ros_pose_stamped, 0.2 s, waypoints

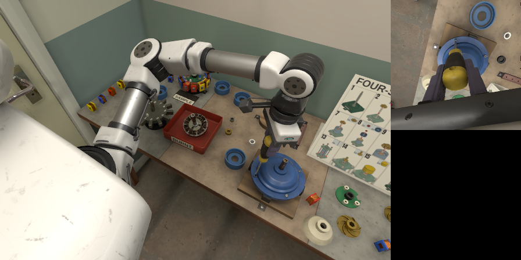R 582 -254 1024, -1 0 -100, 84 55 0, 30. Base. Camera 199 -266 1499, 54 34 -77, 53 -85 -1
pose: {position: {x: 0.5822, y: -0.2542, z: 1.0243}, orientation: {x: -0.474, y: -0.880, z: 0.000, w: 0.003}}
gripper: {position: 0.0299}
base: {forward: 0.0000, left: 0.0000, turn_left: 0.000}

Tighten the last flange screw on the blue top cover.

pose: {position: {x: 0.5822, y: -0.2541, z: 1.0293}, orientation: {x: -0.384, y: -0.923, z: 0.000, w: 0.003}}
gripper: {position: 0.0203}
base: {forward: 0.0001, left: 0.0002, turn_left: 0.000}
